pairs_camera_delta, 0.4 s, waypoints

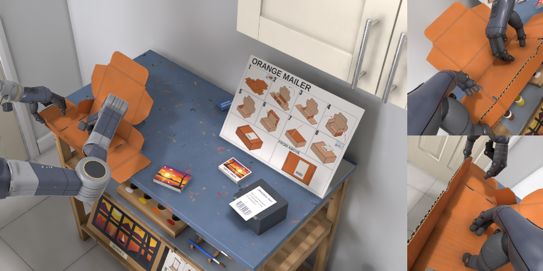R -352 14 1818, 0 73 68, -63 -53 57, 40, tips 15 19 124, 24 75 126, 6 74 125, -10 41 66, -22 39 59. L -522 -69 1856, 24 65 72, -90 43 -9, 61, tips 15 -9 124, 24 -84 125, 6 -85 125, -10 -40 66, -22 -39 60. Base. Camera 2039, 0 -74 -68

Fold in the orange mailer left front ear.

R: position x=+1 y=+8 z=+6 rotation rx=-0.3 ry=+0.4 rz=-0.4 grip=+1 thumb thumb_x=+1 thumb_y=+0 thumb_z=+1 index index_x=+0 index_y=-1 index_z=+0 middle middle_x=+0 middle_y=+1 middle_z=+0 ring ring_x=+0 ring_y=-1 ring_z=+1 little little_x=+0 little_y=+0 little_z=+0 | L: position x=+59 y=-8 z=+14 rotation rx=-1.3 ry=-6.5 rz=-1.9 thumb thumb_x=+0 thumb_y=+0 thumb_z=+0 index index_x=+0 index_y=+1 index_z=+0 middle middle_x=+0 middle_y=+0 middle_z=+0 ring ring_x=+0 ring_y=+0 ring_z=+0 little little_x=+0 little_y=+0 little_z=+0 | base forward=+0 left=+0 turn_left=+0.0
